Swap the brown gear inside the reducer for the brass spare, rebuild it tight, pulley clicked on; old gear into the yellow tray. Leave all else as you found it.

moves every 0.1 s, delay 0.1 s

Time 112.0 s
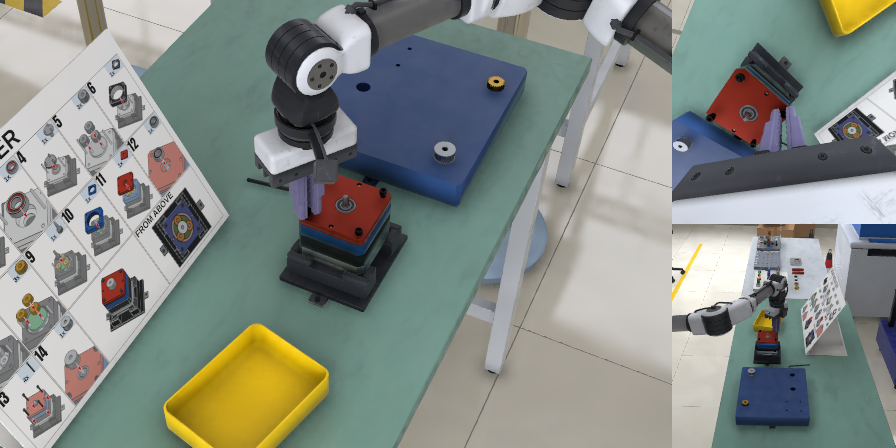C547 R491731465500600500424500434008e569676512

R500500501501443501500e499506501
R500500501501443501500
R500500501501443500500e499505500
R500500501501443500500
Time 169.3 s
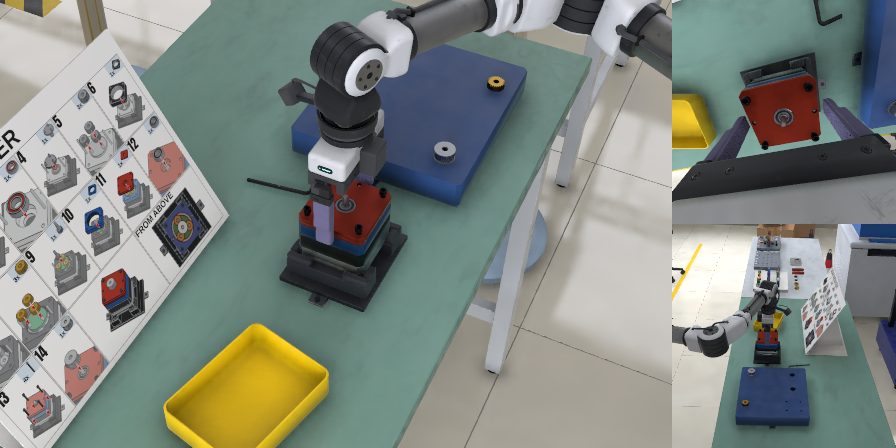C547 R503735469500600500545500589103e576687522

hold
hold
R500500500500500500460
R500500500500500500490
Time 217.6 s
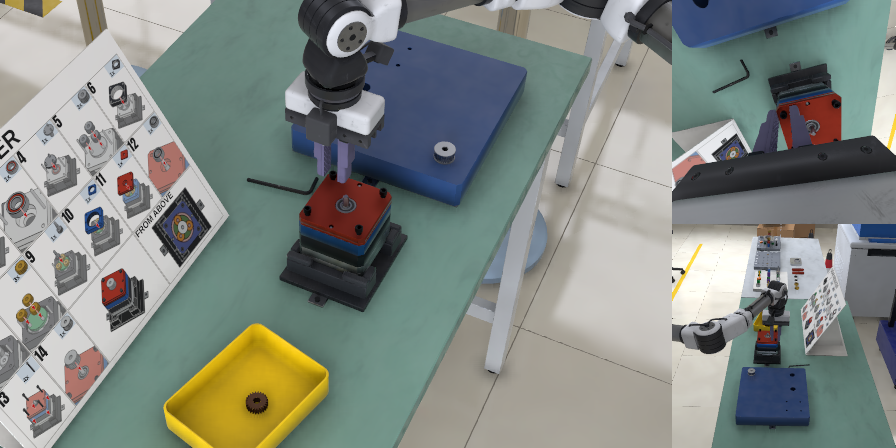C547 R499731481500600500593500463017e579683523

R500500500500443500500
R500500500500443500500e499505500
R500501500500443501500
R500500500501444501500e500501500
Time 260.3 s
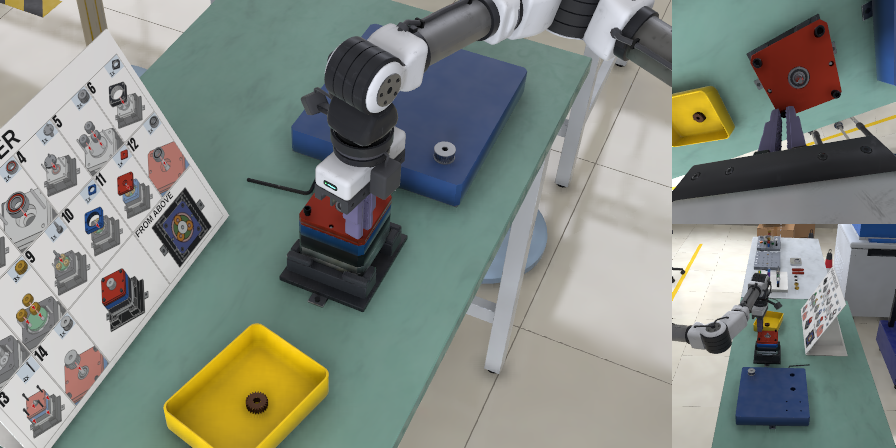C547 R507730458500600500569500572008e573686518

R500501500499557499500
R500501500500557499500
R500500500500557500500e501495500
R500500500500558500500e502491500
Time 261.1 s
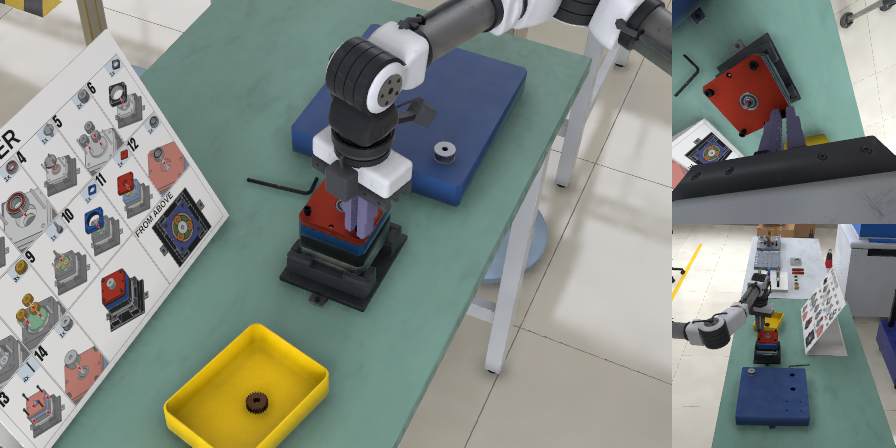C547 R507731458500600500568500426008e574681518

R500500500500557500500
R499500500500557500500
R499500500500557499500e501490498
R499500500499557499500
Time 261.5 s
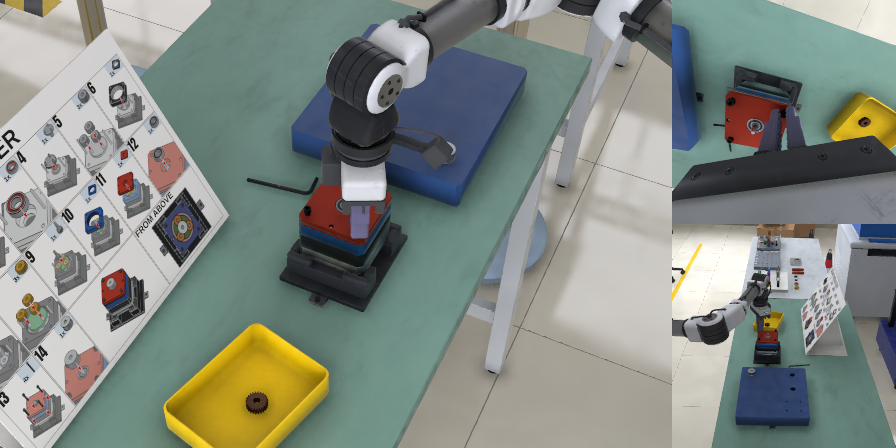C547 R507731458500600500483500402008e574676518

R499500500500557500500e503488499
R499500500500557500500
R499500500500557500500e503487498
R499500500500557500500
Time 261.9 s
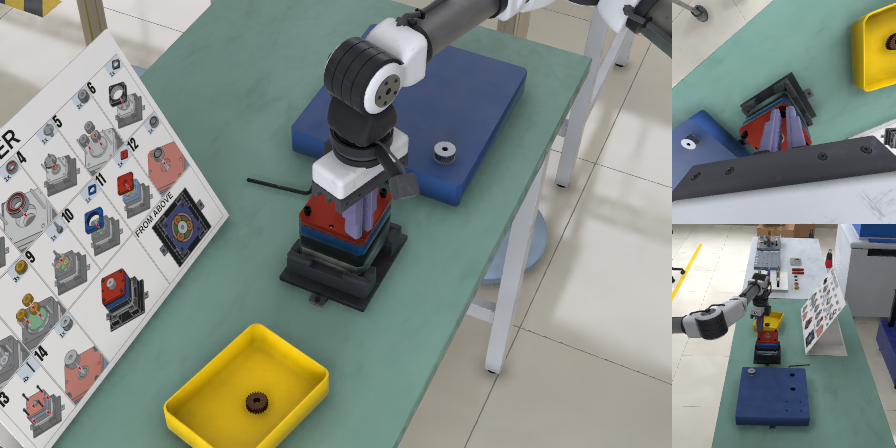C547 R507731458501600500422501437008e575673517

R499500500500557500500e503484496
R499500499500557500500
R499500499500555500510
R499500499500542500509
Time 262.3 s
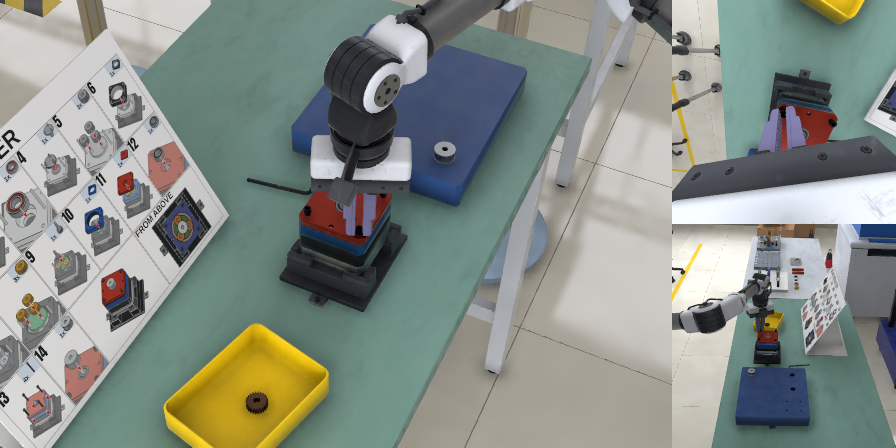C547 R507731458500600500403501524008e576666516

R499500500500527500500e502491497
R500500500500513500500
hold
hold
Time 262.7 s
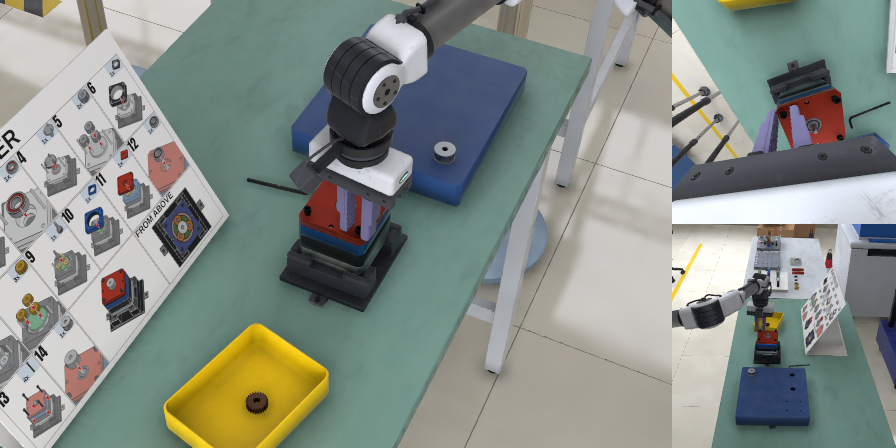C547 R506731458500600500417500555017e577664515

R500500500500500500500
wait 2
R500500500500477500500
R500500500500455500500e497513504
R500501500500444500500
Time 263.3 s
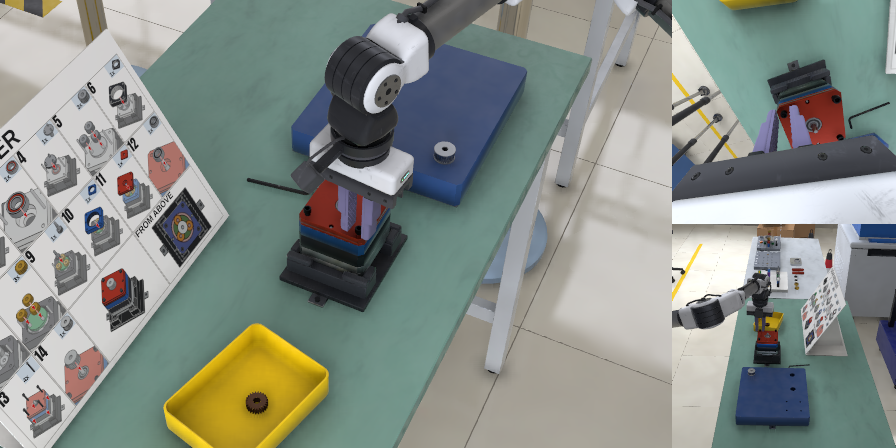C547 R507731457500600500407500537017e576667516

R500501500501443501500e498513504
R500500500500443501500
R500500500500443500500e498510502
R500500500500443500500
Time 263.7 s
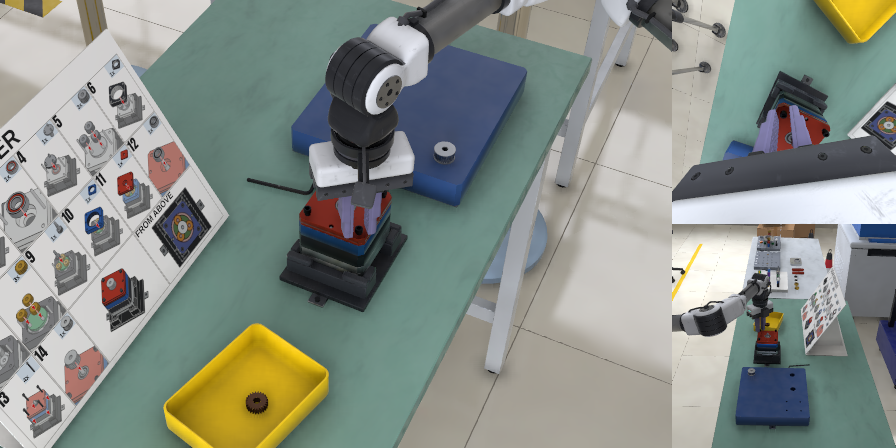C547 R507731457500600500405500467017e576671517

R500500500501443501500
R500500500500443501500e498511502
R500500500500443500500
R500500500501443500500e498509501
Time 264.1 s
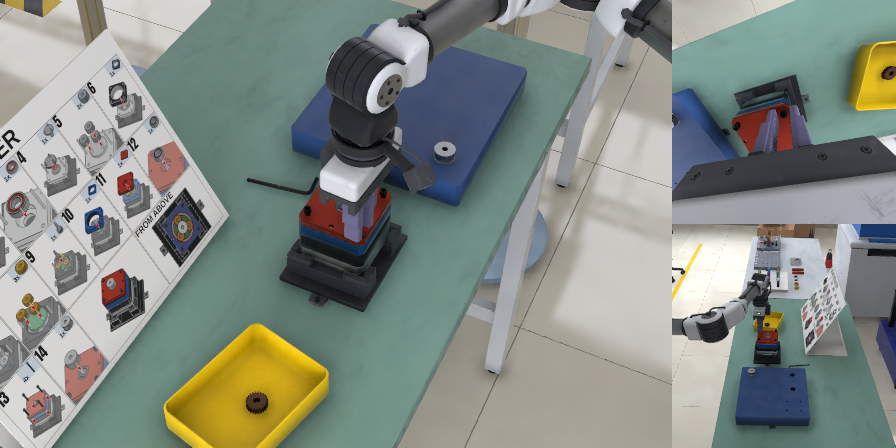C547 R507731457500600500459500409017e575676518

R500501500501443500500
R500500500500443500500e499508501
R500500500500443500500
R500500500500443501500e499508501
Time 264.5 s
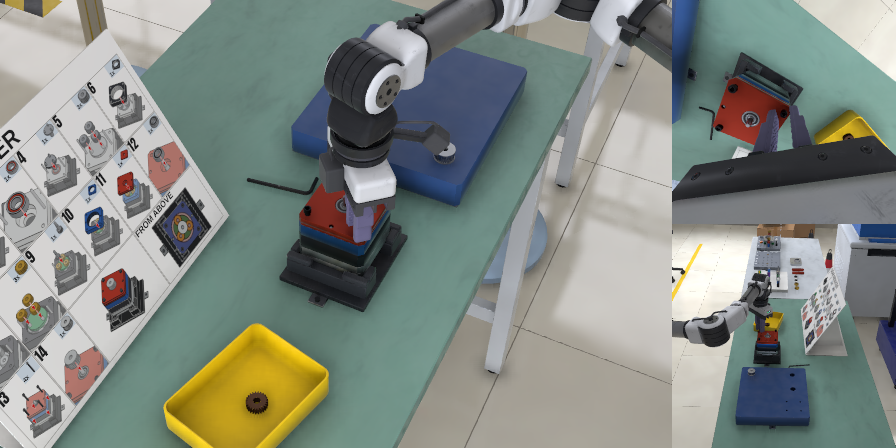C547 R506731457500600500548500412017e574681518

R500501500500443501500
R500500501500443501500e499505500
R500500500500443500500
R500500500501443500500e499505500
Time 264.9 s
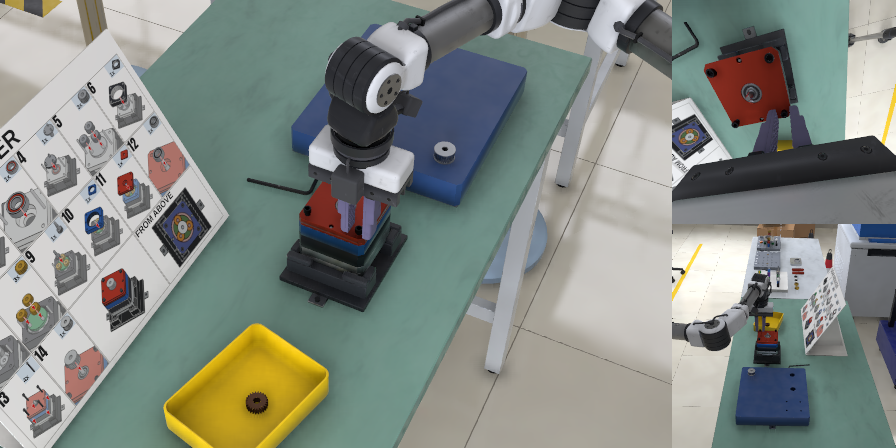C547 R506731458500600500597500475017e573684519

R500500500501443501500
R500500500500443501500e499505500
R501500500500443500500
R500500500500442500500e499506500
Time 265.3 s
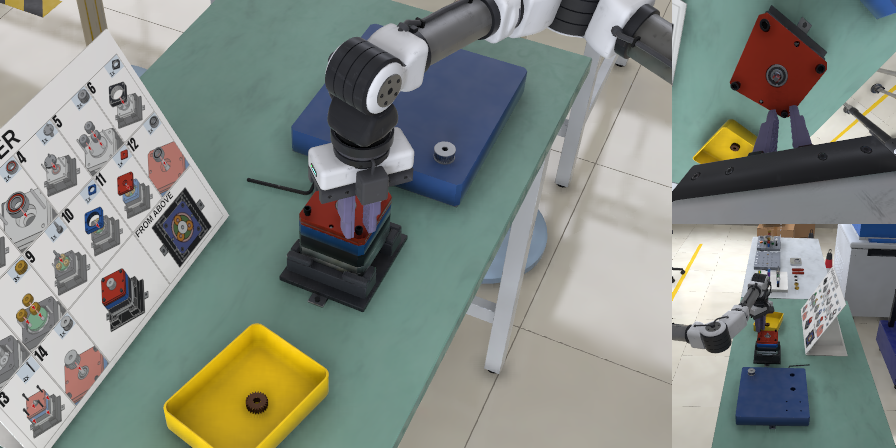C547 R506731458500600500590500544017e573686519

R500500500500442501500
R500500500500443501500e500504500
R500501500500443500500
R500500500500443500500e499502499
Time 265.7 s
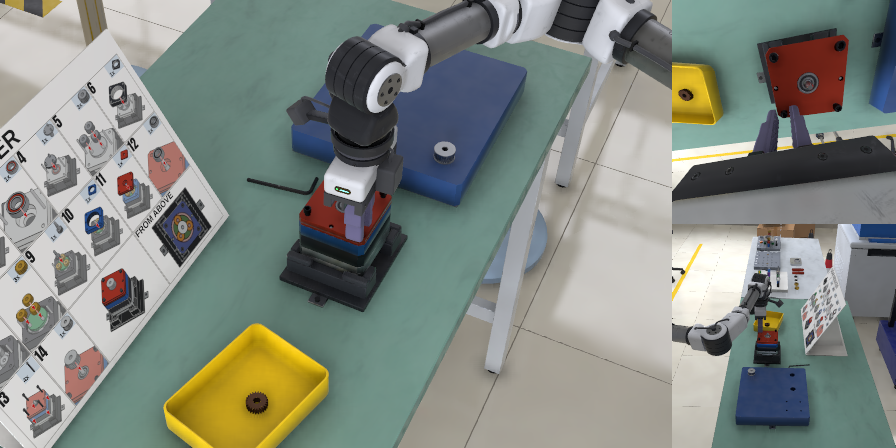C547 R507731457500600500529500596017e572689519

R500500500500446501483
R500500500500458501500
R500500500500476500500
R500500500500509500500e500497500
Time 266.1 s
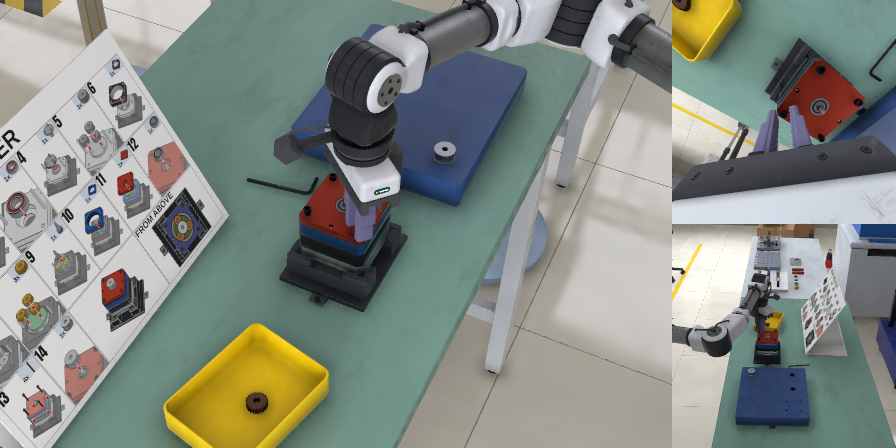C547 R507731458500600500457500590017e572690518

R500500500500539500500
R500500500500554500500e501493500
R500500500500557499500
R500500500500558499500
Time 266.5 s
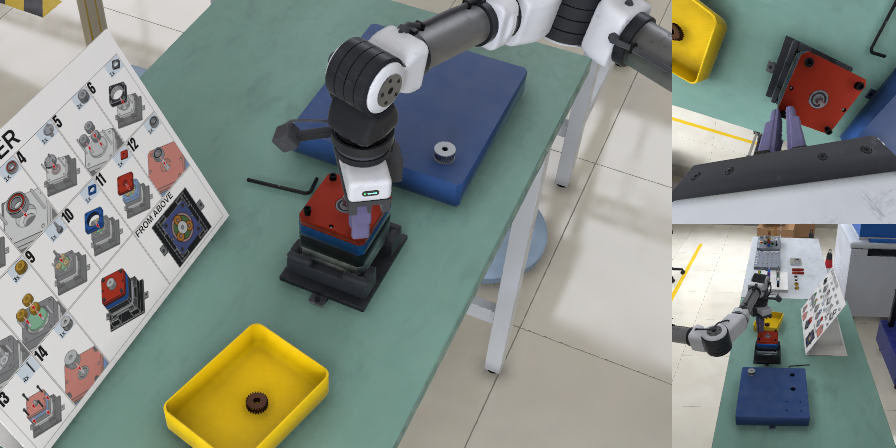C547 R507731458500600500505500600008e572689518

R500500500500558500500e500495500
R500500500500557500500
R500500500500557500500e501492500
R500500500500557499500
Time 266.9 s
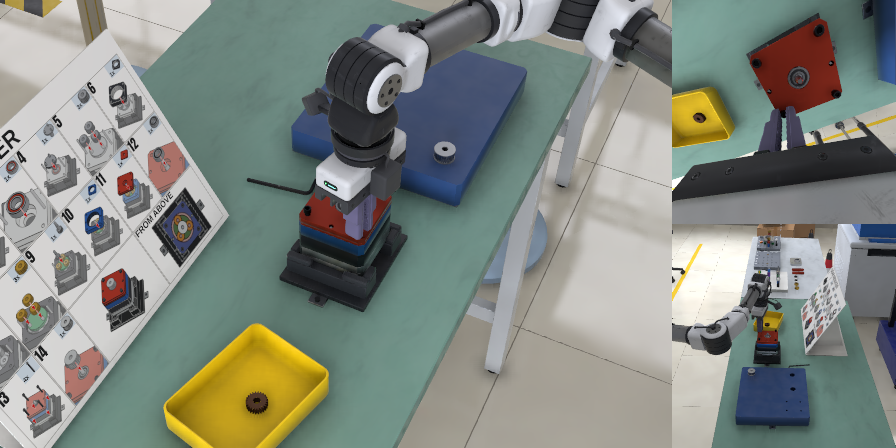C547 R507731458500600500576500565008e573687519

R500500500500557499500e502491500
R500500500500557499500
R500500500500557500500
R500500500500557500500e501493500
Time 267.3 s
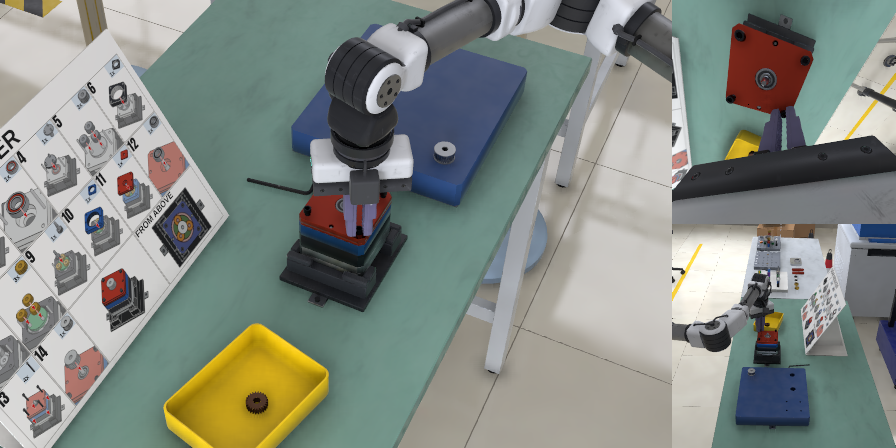C547 R507731458500600500600500499008e573684518

R500500500500557500500
R500500500499557500500e502490500
R500500500499557500500
R500500500500557499500e502489499
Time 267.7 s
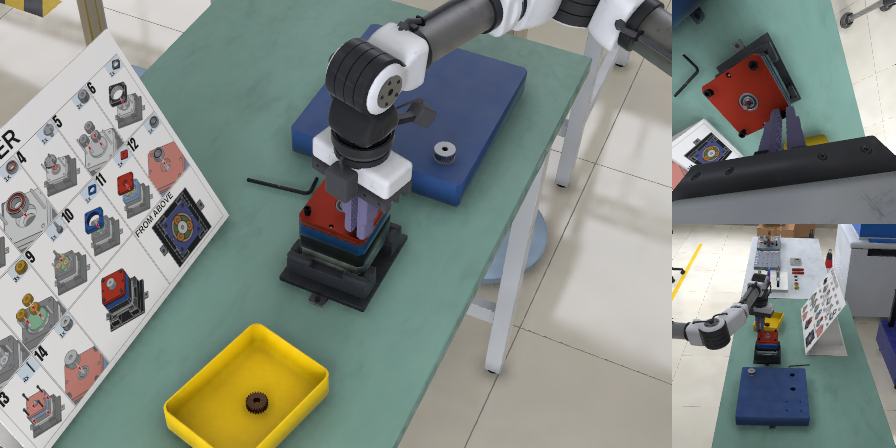C547 R507731458500600500568500426008e574682519

R500500500500557499500
R499500500500557500500
R499500500500557500500e502490499
R499500500499557500500
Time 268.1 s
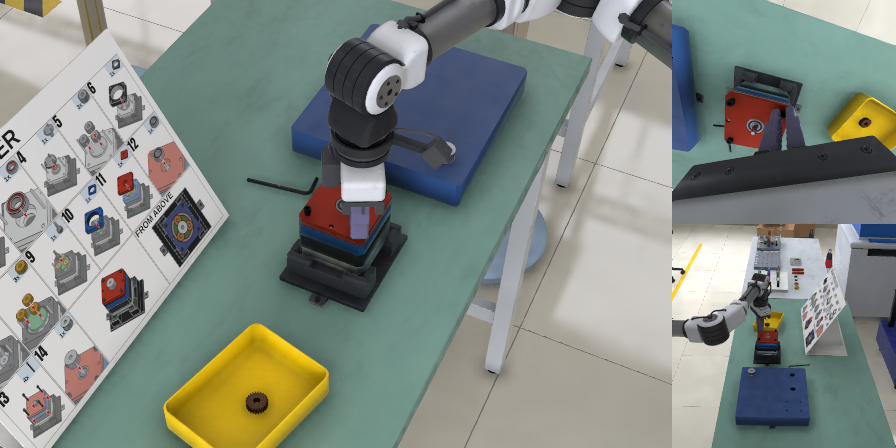C547 R507731458500600500483500402007e574677518

R500500500499557500500e503488499
R500500500500557500500
R500500500500558500500e502487497
R499500499500557500500
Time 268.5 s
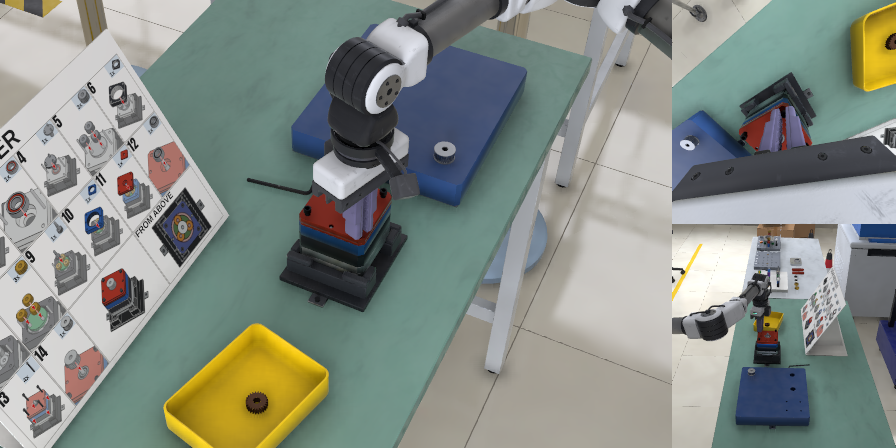C547 R507731458500600500422500437007e575673518

R499500499500557500500e502486496
R499500499499557500500
R499500499499555500510e503485496
R499499500500542500500
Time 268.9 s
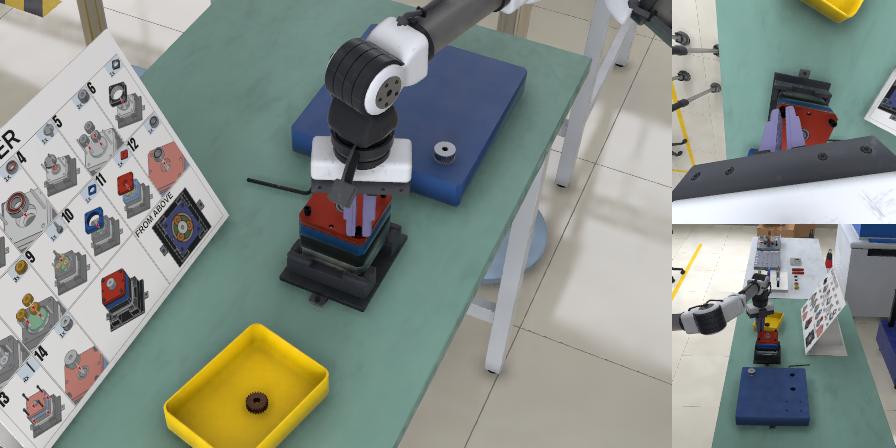C547 R507731458500600500401500514007e576668516

R499499499500527500500
R499499499500513500500
R500500500
hold
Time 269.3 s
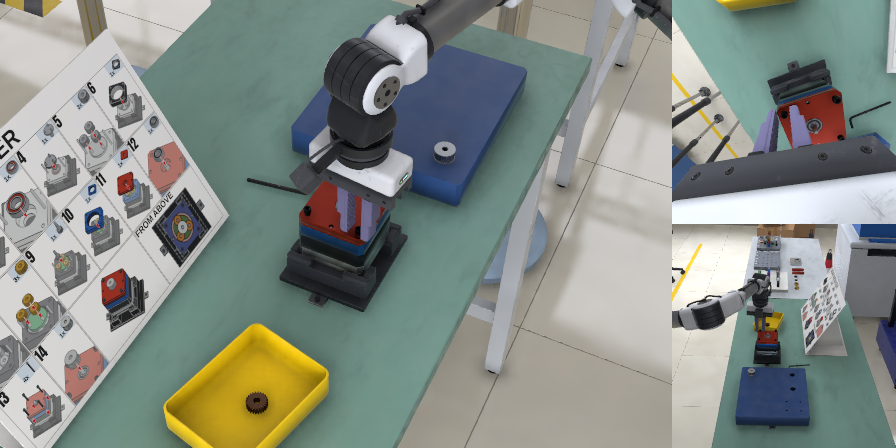C547 R506731457500600500417500555017e576665515

hold
hold
hold
R500500500500478500500
R500500500500455500500e498512504
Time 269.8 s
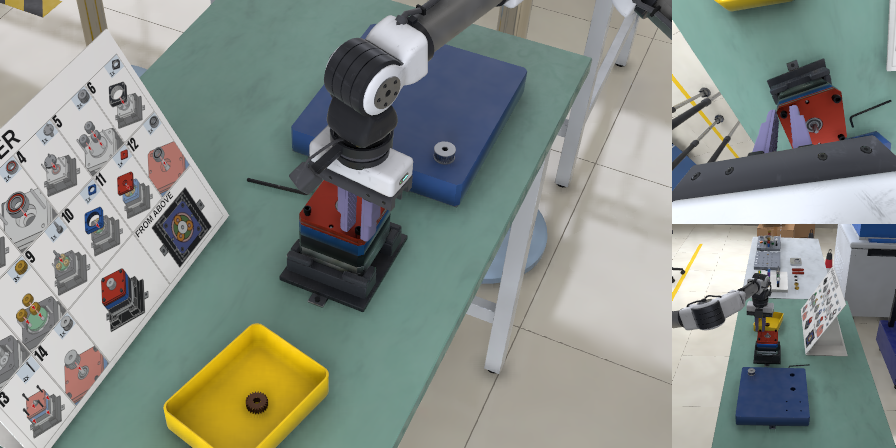C547 R506731458500600500415500553017e576666515

R500500500500444500500
R500500500500443501500e498511503
R500500500500443501500
R500500501500443500500
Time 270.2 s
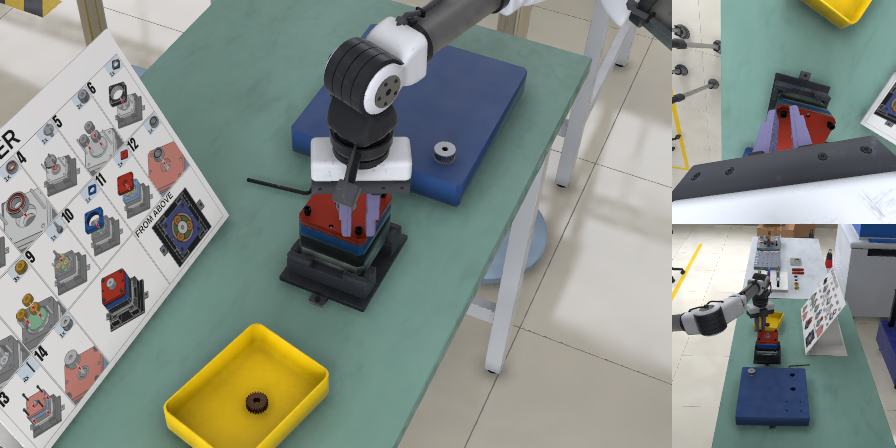C547 R506731457500600500401500488017e576670517

R501501500500443500500e497512502
R500501500500442500500
R500500500501442501500e498509501
R500500500501443501500
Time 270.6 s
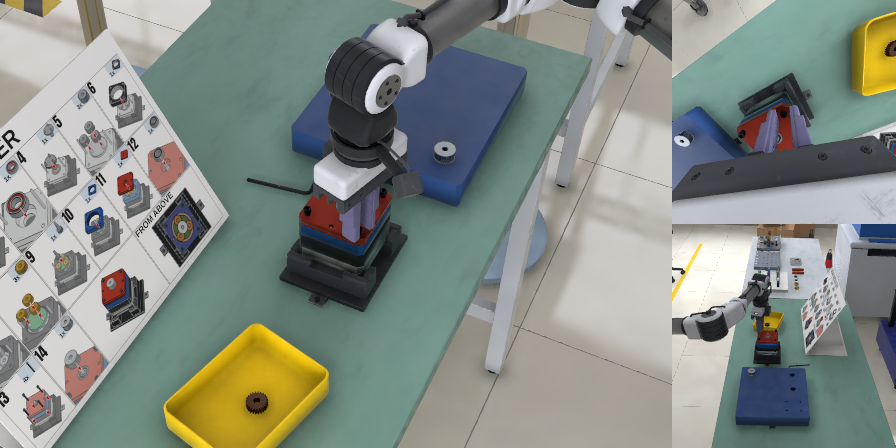C547 R507731458500600500441500419017e575675518

R500500500500443500500e499508501
R500500500500443500500
R500500500500443500500e498507500
R500500500500443500500
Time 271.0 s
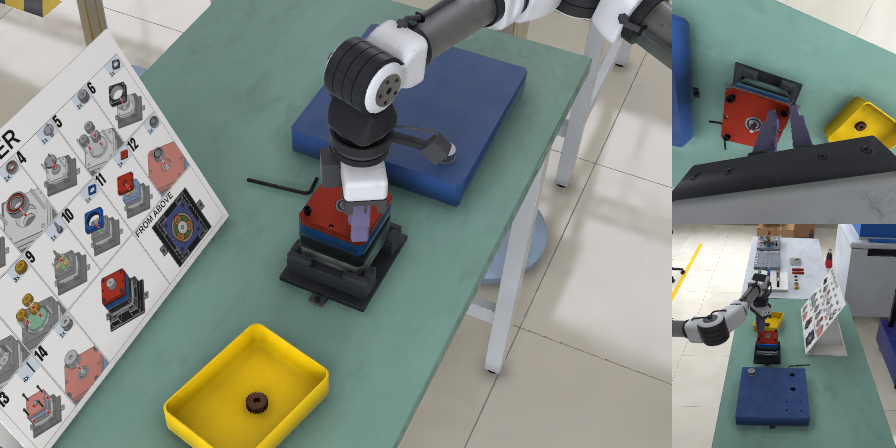C547 R506731458500600500519500402017e574679518

R500500500500443501500
R500501500500443501500e499509501
R500500500501443501500
R500500500501443500500e498504499
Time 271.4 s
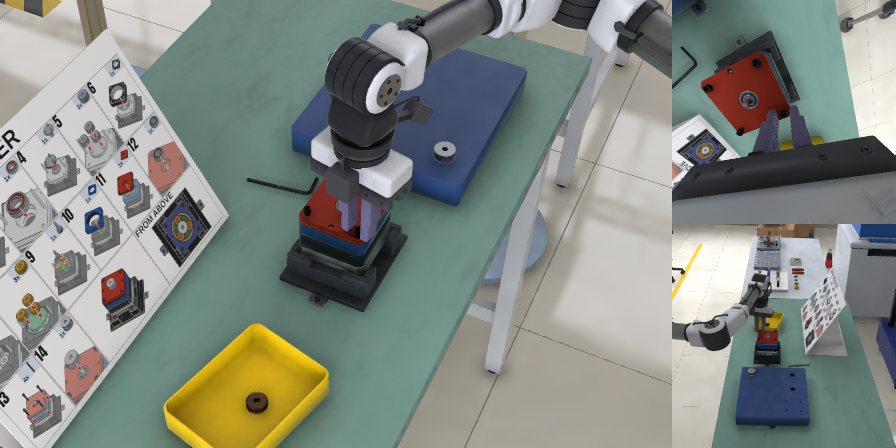C547 R506731458500600499585500447017e573683519

R500500500500443500500
R500500501500443500500e499506500
R500500500500443501500
R500500500500443501500e499505500
